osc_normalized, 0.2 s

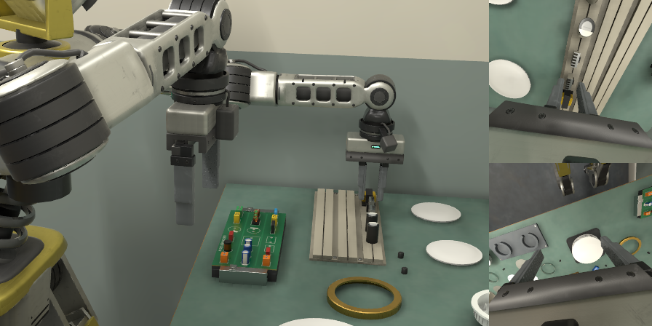R 313 -137 1070, 0 0 -100, 0 100 0, 110. L 510 477 854, 0 0 -100, -100 -8 0, 26. Base. Camera 527 -961 1411, -18 93 -33, 98 20 2

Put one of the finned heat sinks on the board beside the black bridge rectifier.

[0.000, 0.000, 0.000, 0.000, 0.000, 0.000, -1.00, -0.002, 0.000, -0.092, 0.000, 0.000, 0.000, 0.53, 0.000, 0.000, 0.000]
